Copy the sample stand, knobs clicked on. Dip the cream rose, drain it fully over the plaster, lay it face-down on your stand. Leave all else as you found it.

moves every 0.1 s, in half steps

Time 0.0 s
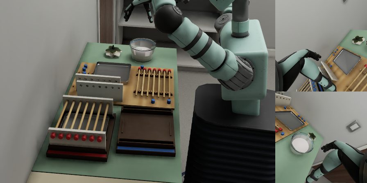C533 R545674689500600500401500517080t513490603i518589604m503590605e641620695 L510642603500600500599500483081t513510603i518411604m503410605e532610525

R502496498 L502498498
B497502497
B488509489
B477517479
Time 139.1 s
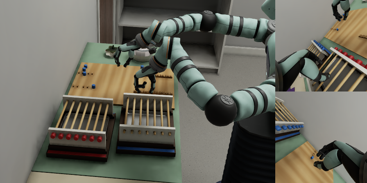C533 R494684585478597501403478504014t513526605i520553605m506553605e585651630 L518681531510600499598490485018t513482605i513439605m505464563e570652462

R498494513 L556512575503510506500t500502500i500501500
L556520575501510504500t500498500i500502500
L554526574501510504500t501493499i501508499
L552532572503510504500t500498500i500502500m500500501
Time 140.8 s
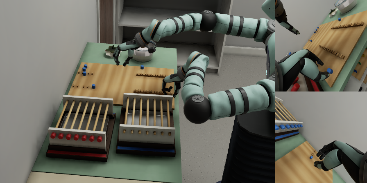C533 R493684586478597501403478504014t513526605i520553605m506553605e586651631 L545710569500600500595500468014t512480604i513442605m505464563e559669487

L502528500
L502530500
L502524502
L502514502
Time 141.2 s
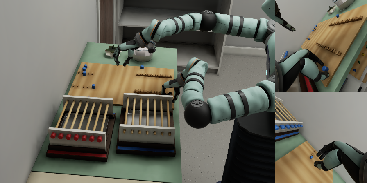C533 R493684586478597501403478504014t513526605i520553605m506553605e586651631 L545717569500600500595500468014t512480604i513442605m505464563e560674487

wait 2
Lt500498500i500501500
Lt500495500i500504500
hold
Lt500496500i500504500
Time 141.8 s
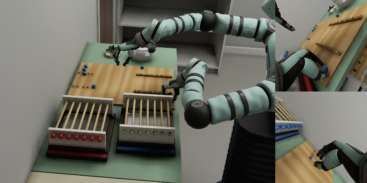C533 R493684586478597501403478504014t513526605i520553605m506553605e586651631 L545717569500600500595500468009t513476604i513445605m505464563e560674487

Lt500496500i500504500
Li500504500
Lt500496500i500504500
Lt500499499i500502499
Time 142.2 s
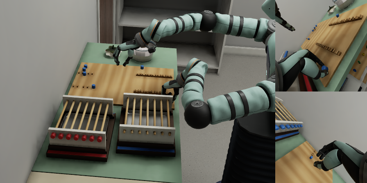C533 R493684586478597501403478504014t513526605i520553605m506553605e586651631 L545717569500600500595500468005t513474605i513448605m505464563e560674487

Lt501494498i501506498m500500498
Lt501490496i502510496m500500497
Lt501488497i502510497
Lt501489497m500500497
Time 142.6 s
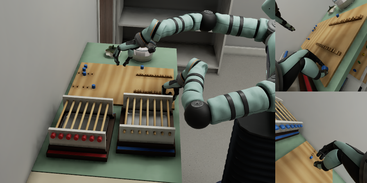C533 R493684586478597501403478504014t513526605i520553605m506553605e586651631 L545717569500600500595500468004t513473604i513449605m505463560e560674487

Li501510497m500500497
hold
Lm500500497
L502494500
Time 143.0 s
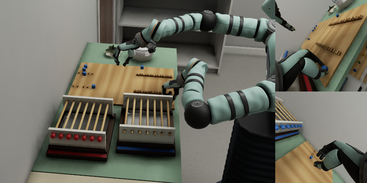C533 R493684586478597501403478504014t513526605i520553605m506553605e586651631 L545717569500600500595500468003t513472604i513449605m505463557e560674487

L502476500502500500500
L500456500506498497500m500500498
L491446496513492492500
L484448491520488488500
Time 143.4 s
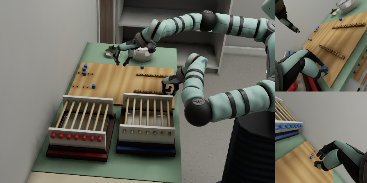C533 R493684586478597501403478504014t513526605i520553605m506553605e586651631 L544709569503600505596499471004t513472604i513449605m506463555e560670485

L482452489526486485500m500499498
R506498499 L479456487527484483500
R519502493498500500500 L477460488527484483500
R534508486496498501500 L479460487527484483500
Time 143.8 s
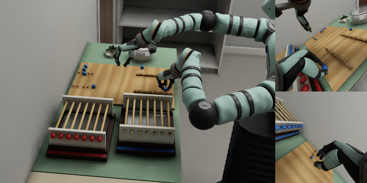C533 R495685585478597500403478504014t513526605i520553605m506553605e586651632 L539700567514595527598491481004t513472604i513449605m506462553e563668477

R551512479496496501500e505502530 L481460483527484483500
R566516470494496499500 L482462481527484483500
R575520464494496499500 L481462475530484484500
R578522461494496499500 L480464467530484484500
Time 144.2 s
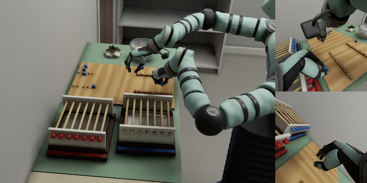C533 R508689578477597496403477502014t513526605i520553605m506553605e587652639 L534691563521585549598481490004t513472604i513449605m506462553e567667468

R580524459492496499500 L480468459527484483500
R580524459492494499500 L483470450527484483500
R578524461492494499500e501510508 L483472438527484483500e541506446
R578524461492496499500 L485476426527484483500
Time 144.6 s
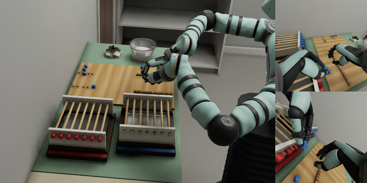C533 R525695569476597489403476500014t513526605i520553605m506553605e588655643 L530684552524569569595470497004t513472604i513449605m506462553e575667456

R578522461494496499500 L485478417527484483500
R576522462494496499500 L486480411527484483500
R565520466494496499500 L489484406527484483500
R552514470496496499500 L493488404527484483500
